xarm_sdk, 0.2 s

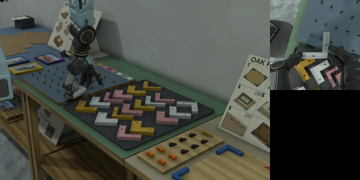R 458 224 64, -4 25 -97, 84 53 10, 81, tips 0 -53 176, 30 50 178, 0 51 178, -30 108 169. Base. Camera 117 -1204 693, 36 85 -40, 92 -39 1
arm.set_servo_cartesian([457.7, 223.9, 63.6, 174.3, -13.4, 123.3])
arm.set_gripper_position(454)
arm.move_thumb(0.0, -53.5, 176.2)
arm.move_index(30.3, 50.0, 178.1)
arm.move_middle(0.0, 51.2, 178.2)
arm.move_ring(-30.3, 107.9, 169.3)
base.move(0.0, 0.0, 0.0)

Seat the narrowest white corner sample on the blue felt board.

arm.set_servo_cartesian([457.1, 224.7, 63.6, 174.3, -13.4, 123.8])
arm.set_gripper_position(369)
arm.move_thumb(0.0, -48.7, 176.1)
arm.move_index(30.3, 47.2, 178.0)
arm.move_middle(0.0, 46.4, 178.1)
arm.move_ring(-30.3, 108.3, 169.7)
